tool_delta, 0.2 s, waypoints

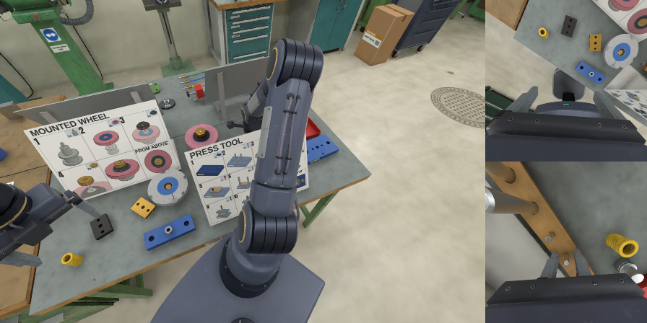R 38 698 550, 0 100 0, 10 0 99, 30. L -360 420 113, 0 100 0, 62 0 78, 110. Base. Head -52 55. Camera 739, 0 82 58, 100 0 0

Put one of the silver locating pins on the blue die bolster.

R500500500500500500470 L500500500500500500500 B500500500
